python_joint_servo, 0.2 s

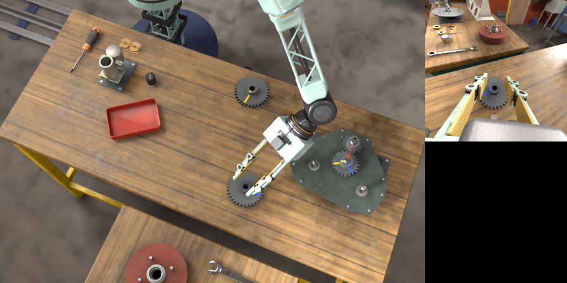R joints 32 66 75 115 -59 -47, 701 -726 82, -38 -68 -63, -87 49 0, 55. Torso joints 258. Camera 841 -1157 1604, -18 32 -93, 92 39 -5
arm.servo_j([0.555, 1.147, 1.317, 2.011, -1.036, -0.812])
arm.gripper.move(0.055)
torso.move(0.258)

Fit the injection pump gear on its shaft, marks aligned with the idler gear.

arm.servo_j([0.555, 1.166, 1.310, 2.004, -1.031, -0.799])
